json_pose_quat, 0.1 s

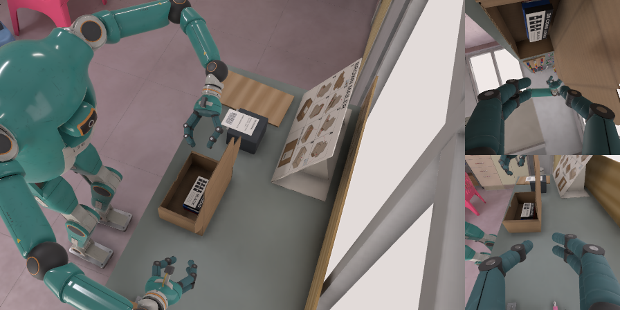R 609 -286 182, 1 83 -55, 100 -2 0, 30, tips 0 -24 145, 12 23 147, -12 23 146. L 506 83 194, 14 -92 -35, 95 2 32, 44, tips 0 36 146, 12 -26 147, -12 -26 146. Base. Camera 813 -632 1358, -14 52 -84, 93 36 6
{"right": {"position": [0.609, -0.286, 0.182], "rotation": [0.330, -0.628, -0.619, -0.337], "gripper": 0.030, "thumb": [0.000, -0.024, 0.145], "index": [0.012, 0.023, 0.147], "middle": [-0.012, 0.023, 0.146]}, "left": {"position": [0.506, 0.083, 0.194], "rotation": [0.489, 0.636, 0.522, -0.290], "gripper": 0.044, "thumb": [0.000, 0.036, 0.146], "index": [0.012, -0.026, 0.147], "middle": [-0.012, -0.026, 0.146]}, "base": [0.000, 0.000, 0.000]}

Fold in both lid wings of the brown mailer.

{"right": {"position": [0.609, -0.286, 0.183], "thumb": [0.000, -0.024, 0.146]}, "left": {"position": [0.508, 0.104, 0.204], "rotation": [0.523, 0.463, 0.614, -0.367], "gripper": 0.034, "thumb": [0.000, 0.027, 0.146], "index": [0.012, -0.025, 0.147], "middle": [-0.012, -0.025, 0.146]}}
